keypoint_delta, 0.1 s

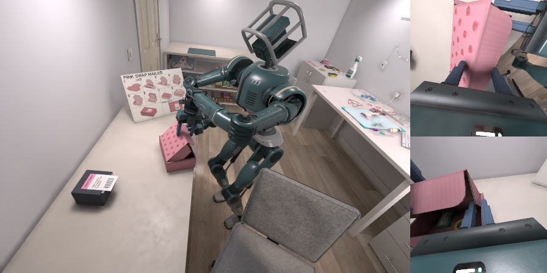R -81 638 874, -92 14 -37, -38 1 93, 14. L -46 580 769, -17 98 -7, 92 18 36, 60. Base. Camera 1551, 6 61 79, 100 -10 0

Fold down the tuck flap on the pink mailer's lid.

R514495532511500474490500522 L500500500494500497503501500 B500500500
